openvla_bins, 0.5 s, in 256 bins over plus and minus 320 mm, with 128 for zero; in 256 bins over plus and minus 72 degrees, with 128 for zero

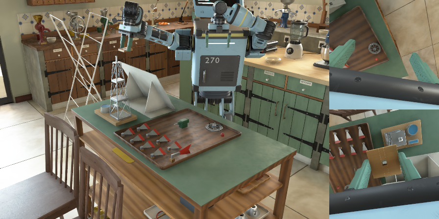R -213 -334 1729, -18 95 24, -64 -30 70, 55. L 303 -368 1826, 1 92 40, 100 0 -1, 110. Base. Camera 1692, -1 -92 -40

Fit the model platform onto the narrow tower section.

109 131 131 128 128 129 104 128 128 128 128 128 128 255 128 128 128
